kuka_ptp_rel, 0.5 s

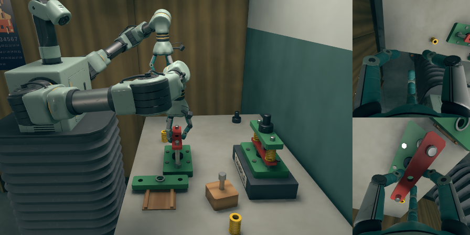R joints 98 18 -94 101 -114 105 50, 456 -25 124, -3 0 -100, -100 1 3, 44, tips 0 -26 149, 25 21 151, -25 21 150. L joints 123 58 -94 111 -114 133 -44, 403 311 289, 0 -1 -100, 65 -76 1, 56, tips 0 36 146, 31 -18 146, -31 -18 146. Torso joints 351. Base. Camera 464 -913 563, -1 92 -38, 100 0 -3

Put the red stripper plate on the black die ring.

R: PTP_REL {A1 -5.39, A2 -0.18, A3 -2.52, A4 0.03, A5 -3.95, A6 -4.20, A7 2.41}
R: GRIP(29.4)
L: PTP_REL {A1 0.02, A2 0.03, A3 0.02, A4 0.06, A5 0.01, A6 0.02, A7 0.03}
L: GRIP(55.9)
